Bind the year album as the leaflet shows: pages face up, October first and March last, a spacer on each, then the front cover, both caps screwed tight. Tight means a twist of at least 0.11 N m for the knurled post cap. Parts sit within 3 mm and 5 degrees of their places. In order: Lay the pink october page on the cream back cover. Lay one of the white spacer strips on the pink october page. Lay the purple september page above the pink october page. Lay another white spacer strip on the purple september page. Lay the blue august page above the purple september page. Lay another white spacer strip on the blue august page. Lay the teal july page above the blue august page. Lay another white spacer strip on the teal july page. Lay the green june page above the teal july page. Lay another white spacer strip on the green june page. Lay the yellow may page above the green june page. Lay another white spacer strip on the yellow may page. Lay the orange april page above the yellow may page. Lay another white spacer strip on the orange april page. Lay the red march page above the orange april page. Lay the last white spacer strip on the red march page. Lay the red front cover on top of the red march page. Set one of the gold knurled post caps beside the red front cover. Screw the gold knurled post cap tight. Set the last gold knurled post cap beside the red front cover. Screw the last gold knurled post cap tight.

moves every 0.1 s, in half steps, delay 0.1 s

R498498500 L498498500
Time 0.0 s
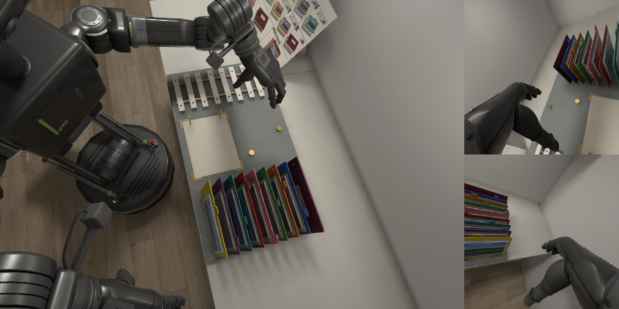C571 R473622227500600500590500455096t515488623i521606624m504606625r487607622l472604602e397625214 L528639341500600500410500545096t515512623i521394624m504394625r487393622l472396602e494650401

R496490502e498488502 L496488502
R494472504500500498500e486464503 L494470502500500498500e494478498
R492452504e478442507 L494452502e490464492
R492444502e480436511 L494446502e487460486
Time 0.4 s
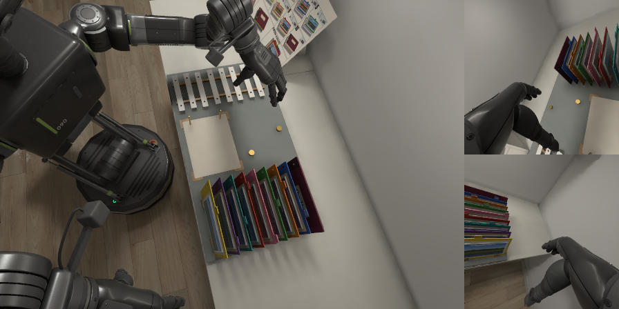C571 R473617227501600500590500455096t515488623i521606624m504606625r487607622l472604602e394618214 L527634341501600500410501545096t515512623i521394624m504394625r487393622l472396602e493646400

R498452500e486442511 L498454502e485464487
R504468498e488452508 L502470500e484470491
R506488498500500502500e490470504 L504488498500500502500e488484494
R502500498 L502500498e496498496
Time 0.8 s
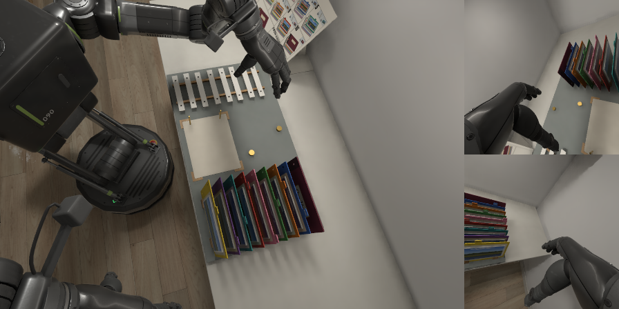C571 R473609227500600500590500456096t515488623i521606624m504606625r487607622l472604602e392608216 L527627341500600500410500544096t515512623i521394624m504394625r487393622l472396602e490639399

R500504500
hold
hold
L496494502
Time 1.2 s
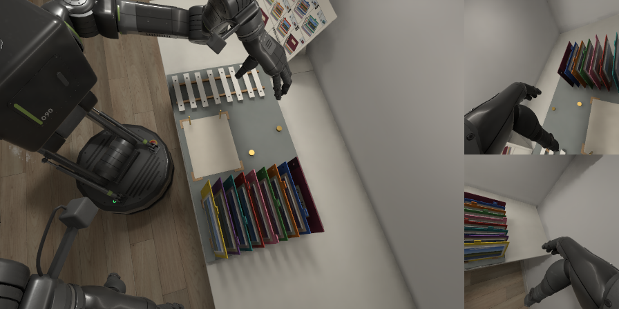C571 R474610227500600500590500456096t515488623i521606624m504606625r487607622l472604602e392608216 L528628341500600500410500545096t515512623i521394624m504394625r487393622l472396602e490640398

hold
R498498500 Lr500504501
Li501500500m501500500r500524499l501512505
Li502500500m502500500r501557481l505543504
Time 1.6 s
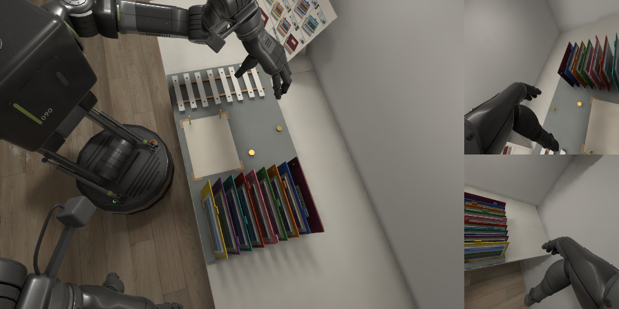C571 R474610227500600500590500456096t515488623i521606624m504606625r487607622l472604602e392608216 L528628341500600500410500545096t515512623i521394624m504394625r487403623l472399604e490640398

Li502500500r502558455l507562480
Lr503535451l505547456
Lr501509470l502519459
Ll500501478
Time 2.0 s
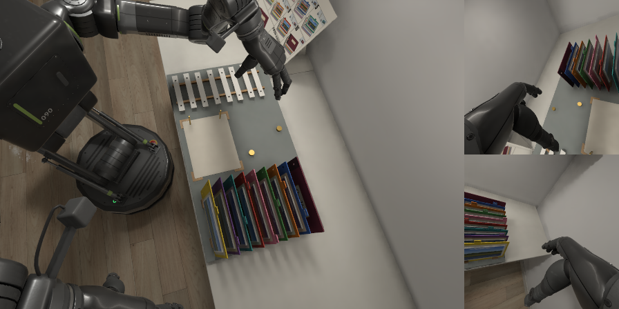C571 R473610227500600500590500456096t515488623i521606624m504606625r487607622l472604602e392608216 L528628341500600500410500544096t515512623i523394624m506394625r490460572l478462568e490640398

Lr500500498l501500495
Lr500500498l501500498
L494494498498502498500l501500498e500494506
L482490491496504498500r500500498e499484520
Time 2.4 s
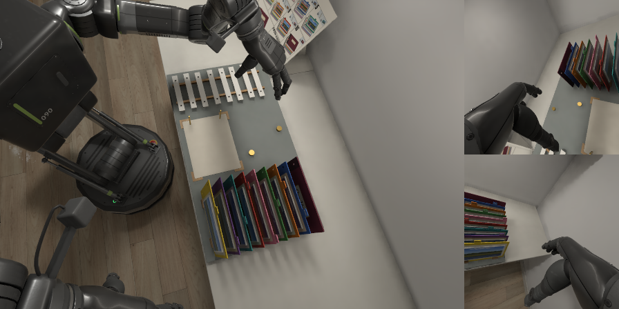C571 R474610227500600500590500455096t515488623i521606624m504606625r487607622l472604602e392608216 L527627340500600500411500545096t515512623i523394624m506394625r490460569l479462561e490639399

L465488485494508498500r500500498e497470538
L449492482492510500500l500499499e494460556
L433504483490510508500e489454570
L422518489489510518500r500499499e483454575
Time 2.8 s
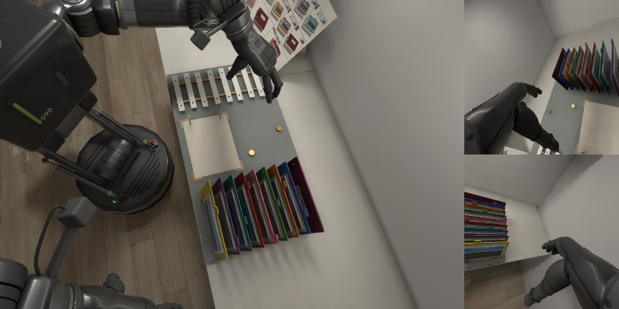C571 R473610227500600500590500456096t515488623i521606624m504606625r487607622l472604602e392608216 L518627337499600495414502550096t515512623i523394624m506394625r490460567l479461559e489632409

L416532497489506528500e477458579
L418538505489502534500e475466571
L426536511491498534500e476474557
L444526510493496526500e480480543
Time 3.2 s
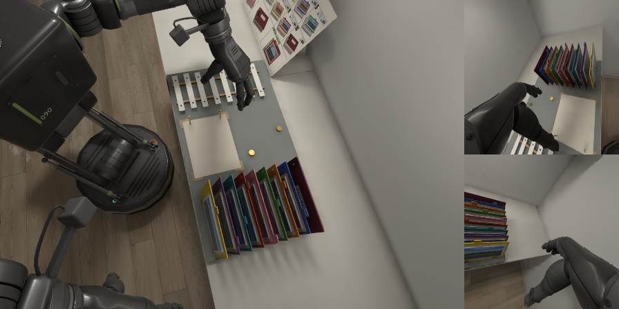C571 R473610227500600500590500455096t515488623i521606624m504606625r487607622l472604602e392608216 L502634337479597489416488552096t515512623i523394624m506394625r490460566l479461559e485624423

L468514507497498516500
hold
L496498500500500502500
hold
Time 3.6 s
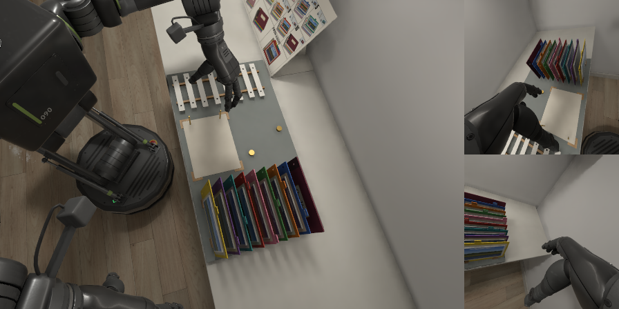C571 R474610227500600500590500456096t515488623i521606624m504606625r487607622l472604602e392608216 L498636337472595487416482552096t515512623i523394624m506394625r490460566l479461559e483623426

hold
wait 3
L496496502
hold
hold
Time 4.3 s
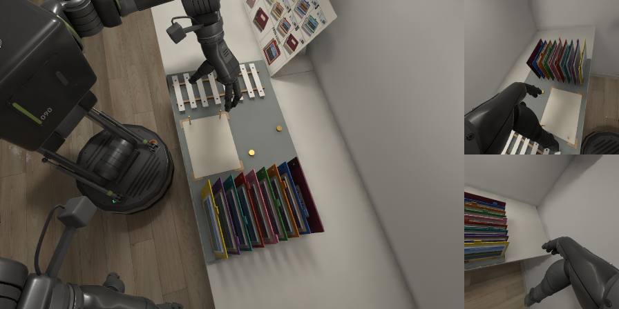C571 R474610227500600500590500456096t515488623i521606624m504606625r487607622l472604602e392608216 L497635338472595487416482551096t515512623i523394624m506394625r490460566l479461559e483623426

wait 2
Ri501500500r500495501
Rm501500500r500472499l501485506
Ri502500500m502500500r501441477l505454502
Rr502443452l507438477
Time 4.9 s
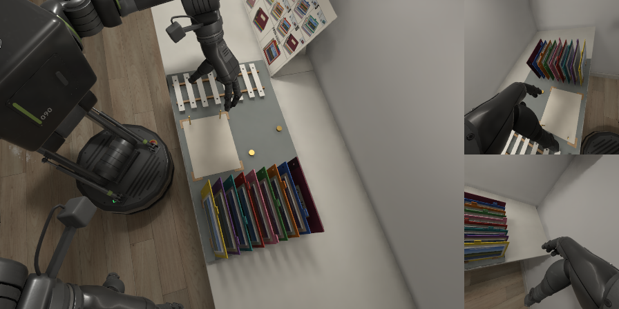C571 R474610227500600500590500455096t515488623i522605624m505606625r487585622l473593607e392608216 L497635338472595487416482551096t515512623i523394624m506394625r490460566l479461559e483623426

Rr504470449l505456453
Rl502485461
Rl501500480
Rl501500495
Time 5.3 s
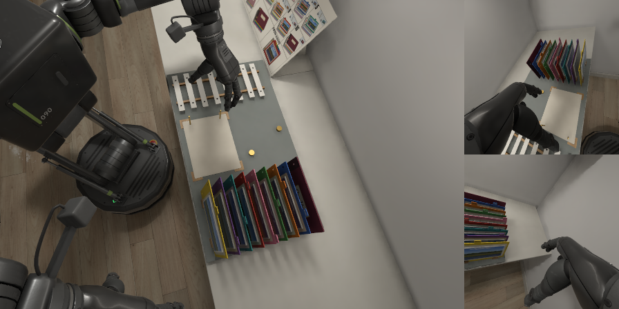C571 R473610227500600500590500455096t515488623i523606624m506606625r490540567l478539564e392608216 L497635338472595487416482551096t515512623i523394624m506394625r490460566l479461559e483623426

Rr500500499l501500498
R498498504502500500500l500500499
R500502508506500498500
R501504514510498498500
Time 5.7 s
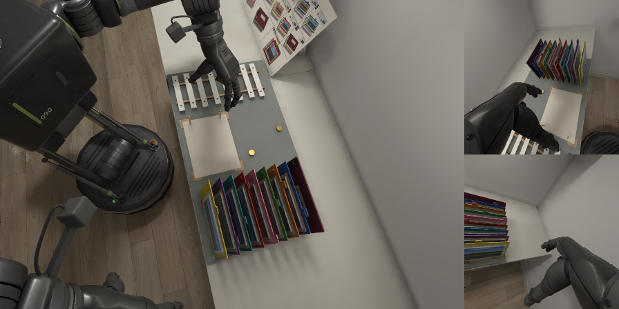C571 R474611228500600502590501456096t515488623i523606624m506606625r490540566l479539560e392608216 L497635338472595487416482551096t515512623i523394624m506394625r490460566l479461559e483623426

R501508520514498497500e494504496
R503508528520498497500e498504498
R503510536526500497500e494506496
R504510544532498495500e498512496
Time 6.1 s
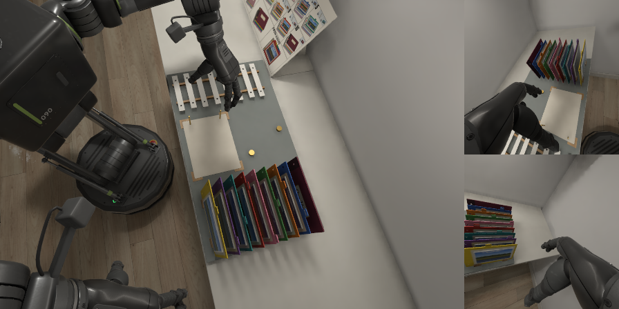C571 R475613234502599515590505457096t515488623i523606624m506606625r490540566l478539560e391609215 L497635338472595487416483551096t515512623i523394624m506394625r490460566l479461559e483623426

R502512550536498497500e494516494
R502510556542500496500e496520494
R498506560548502498500e496518494
R495502566554502500500e490518492
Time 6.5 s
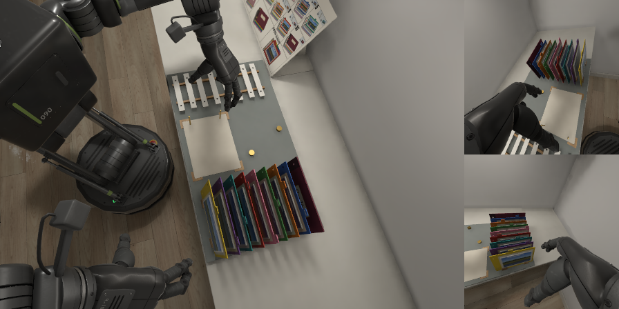C571 R476615246504591542590515460096t515488623i523606624m506606625r490540566l478539560e390613214 L497636338472595487416482551096t515512623i523394624m506394625r490460566l479461559e483623426

R493496568558502504500e488520492
R489490570562504508500e488522492
R485482571568504511500e488524492
R483472569573506515500e488522492
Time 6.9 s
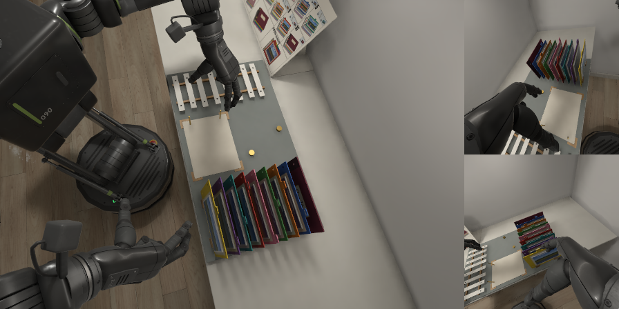C571 R474612261502564576588535468096t515488623i523606624m506606625r490540566l478539560e387617213 L497635338472595487416482551096t515512623i523394624m506394625r490460566l479461559e483623426

R480464565579508521500e486526493
R478454557583508527500e486528493
R476444547585508533500e484528493
R477438535590508539500e482528493
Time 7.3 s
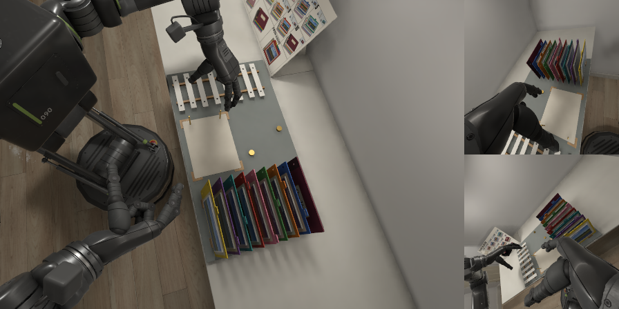C571 R470602274501513599578562491096t515488623i523606624m506606625r490540566l478539560e384622211 L497635338472595487416482551096t515512623i523394624m506394625r490460566l479461559e483623426

R481432521592506547500e480528493
R484432507594504552500e482528495
R490432490596502558500e480528495
R495434474599500564500e478526495 L498498500
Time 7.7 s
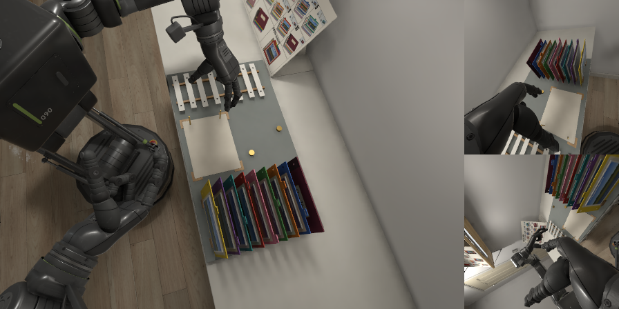C571 R467586276512451586552577537096t515488623i523606624m506606625r490540566l478539560e380627210 L497635338472595487416483551096t515512623i523394624m506394625r490460566l479461559e483623426

R506442458601498572500e476526495
R524450445603500580500e476520495
R542460436605500588500e482512497
R547470432607500588500e484502497
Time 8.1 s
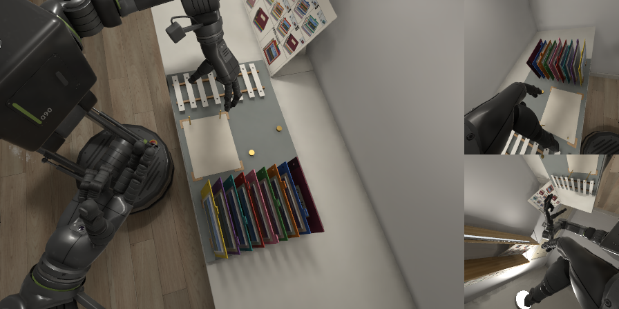C571 R474574263551422536514549586096t515488623i523606624m506606625r490540566l478539560e375630209 L497636338472595487416482551096t515512623i523394624m506394625r490460566l479461559e483623426

R544472436607498584500
R532470447605496580500
R521468463601494572500
R511478480597492568500
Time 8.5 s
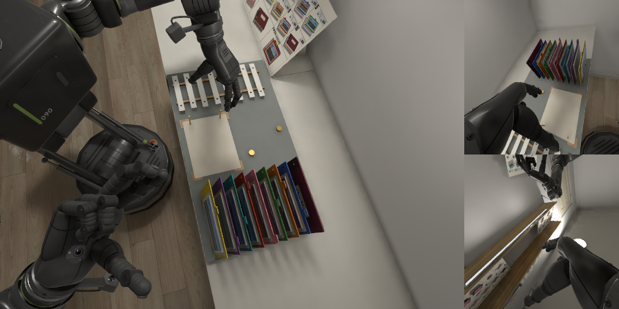C571 R483570250588454489502481598096t515488623i523606624m506606625r490540566l478539560e373627208 L497635337472595487416482551096t515512623i523394624m506394625r490460566l479461559e483623426

R504496492595492570500
R496514504593492573500
R487530515589492571500
R479544525585494573500
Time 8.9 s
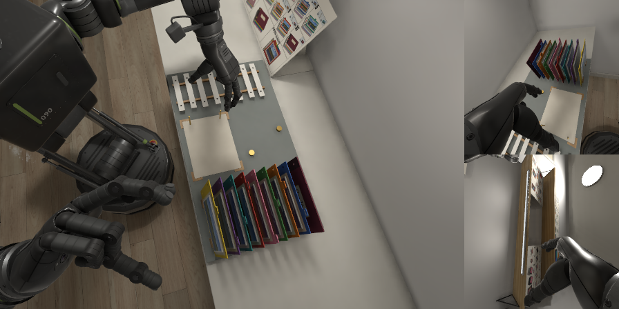C571 R483574250598513484521429567096t515488623i523606624m506606625r490540566l478539560e370619208 L497635338472595487416482551096t515512623i523394624m506394625r490460566l479461559e483623426

R469554531579498573500
R457562538573502575500e488470502
R446568542567506574500e482472501
R434568545561510572500e482472503 Le500500500
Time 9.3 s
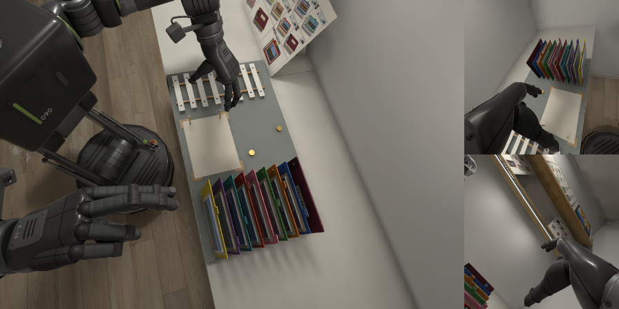C571 R475589258577564505561425525096t515488623i523606624m506606625r490540566l478539560e367614209 L497635337472595487416482551096t515512623i523394624m506394625r490460566l479461559e483623426

R426570545553512572500e486474505
R419568541547514570500e484476505
R413564537539518569500e488478504
R409560533533520567500e492482504
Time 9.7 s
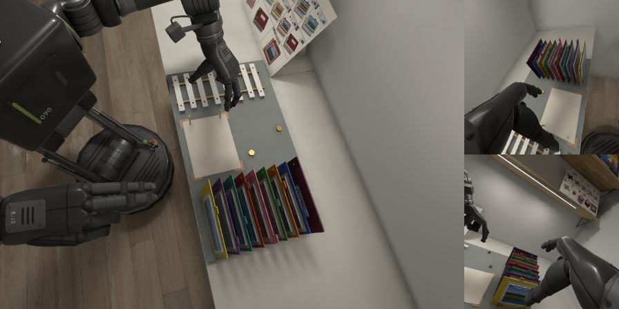C571 R457605267540588525591459496096t515488623i523606624m506606625r490540566l478539560e363610209 L497636338472595487416482551096t515512623i523394624m506394625r490460566l479461559e483624426

R407550530524520563500e492480504
R409546523518520559500e488482502
R411540519514520556500e490482504
R415532515510520550500e490484504
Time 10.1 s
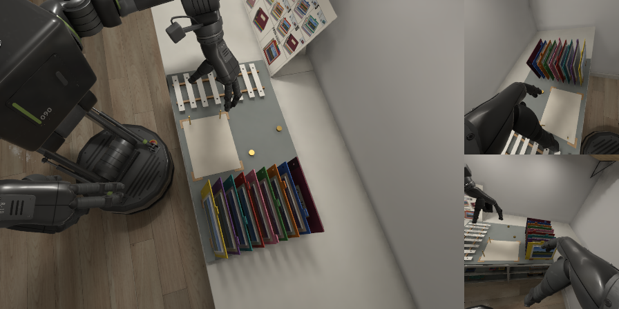C571 R437615272506593536598502478096t515488623i523606624m506606625r490540566l478539560e361606210 L497635338472595487416482551096t515512623i523394624m506394625r490460566l479461559e483623426

R418528511504518544500e492486504
R426522507502516540500e492486504
R434516502499514536500
R440514500497512530500
